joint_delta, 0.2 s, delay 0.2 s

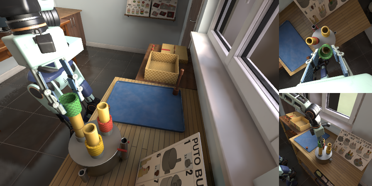R joints 29 26 -29 95 24 55 -49, 396 -408 306, 19 -6 -98, -31 -95 0, 50. Torso joints 404. Base. Camera 634 -643 586, -12 75 -66, 98 20 6

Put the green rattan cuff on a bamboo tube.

R514530519530525444475490 B500500500
